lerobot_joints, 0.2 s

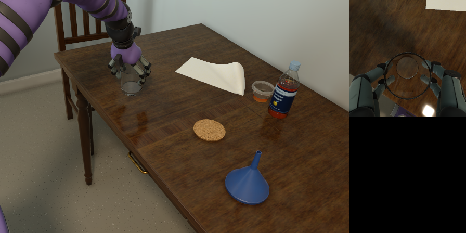R joints -27 53 8 73 -11 33 97, 658 369 80, 32 20 -93, 53 -85 0, 62, tips 19 -39 146, 18 39 146, -18 38 147, -18 -39 146. Torso joints 478. Camera 171 -441 657, 51 60 -61, 81 -58 10
{"j1.pos": -27.2, "j2.pos": 52.7, "j3.pos": 7.9, "j4.pos": 72.9, "j5.pos": -10.9, "j6.pos": 32.7, "j7.pos": 96.8, "grip.pos": 49, "thumb_x.pos": 18.8, "thumb_y.pos": -39.4, "thumb_z.pos": 146.1, "index_x.pos": 18.4, "index_y.pos": 38.7, "index_z.pos": 146.5, "middle_x.pos": -18.4, "middle_y.pos": 37.5, "middle_z.pos": 146.6, "ring_x.pos": -18.4, "ring_y.pos": -38.7, "ring_z.pos": 146.4, "t1.pos": 478.2}

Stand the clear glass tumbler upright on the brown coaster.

{"j1.pos": -23.9, "j2.pos": 50.2, "j3.pos": 9.9, "j4.pos": 73.3, "j5.pos": -12.1, "j6.pos": 35.2, "j7.pos": 96.5, "grip.pos": 37, "thumb_x.pos": 18.4, "thumb_y.pos": -23.1, "thumb_z.pos": 143.5, "index_x.pos": 18.4, "index_y.pos": 12.2, "index_z.pos": 140.6, "middle_x.pos": -18.4, "middle_y.pos": 11.1, "middle_z.pos": 140.6, "ring_x.pos": -18.4, "ring_y.pos": -12.3, "ring_z.pos": 140.6, "t1.pos": 477.8}
